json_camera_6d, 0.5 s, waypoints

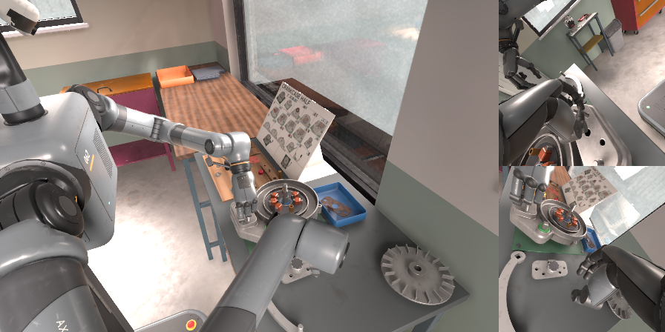R 162 230 640, 9 82 57, 36 -56 75, 30, tips 17 24 123, 26 70 125, 6 70 124, -13 41 66. L -19 152 836, 7 81 58, -23 -55 80, 0, tips 18 -42 106, 25 -61 108, 6 -45 65, -13 -42 58. Base. Camera 702, -8 -81 -58
{"right": {"position": [0.162, 0.230, 0.640], "rotation": [-0.929, -0.136, 0.344, 0.359, -0.557, 0.749], "gripper": 0.030, "thumb": [0.017, 0.024, 0.123], "index": [0.026, 0.070, 0.125], "middle": [0.006, 0.070, 0.124], "ring": [-0.013, 0.041, 0.066]}, "left": {"position": [-0.019, 0.152, 0.836], "rotation": [-0.971, 0.189, -0.144, -0.226, -0.554, 0.801], "gripper": 0.000, "thumb": [0.018, -0.042, 0.106], "index": [0.025, -0.061, 0.108], "middle": [0.006, -0.045, 0.065], "ring": [-0.013, -0.042, 0.058]}, "base": [0.000, 0.000, 0.000]}

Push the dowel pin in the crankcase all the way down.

{"right": {"position": [0.162, 0.230, 0.641], "rotation": [-0.929, -0.136, 0.345, 0.360, -0.557, 0.749], "gripper": 0.030, "thumb": [0.017, 0.023, 0.123], "index": [0.025, 0.070, 0.125], "middle": [0.006, 0.070, 0.124], "ring": [-0.013, 0.041, 0.067]}, "left": {"position": [-0.019, 0.150, 0.834], "rotation": [-0.971, 0.189, -0.144, -0.227, -0.554, 0.801], "gripper": 0.000, "thumb": [0.018, -0.044, 0.105], "index": [0.024, -0.057, 0.106], "middle": [0.006, -0.045, 0.063], "ring": [-0.013, -0.043, 0.056]}, "base": [0.000, 0.000, 0.000]}
